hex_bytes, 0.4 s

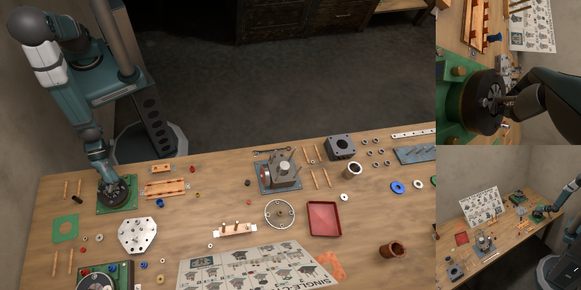R -419 938 326, -30 81 -50, 77 -11 -63, 0, tips 15 37 124, 16 56 126, 6 45 63. Base. Camera 1014, -1 87 49, 100 1 0

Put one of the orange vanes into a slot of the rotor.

7F88027F5800800800E977F97D97FD7F48237FA8017F7851800800800
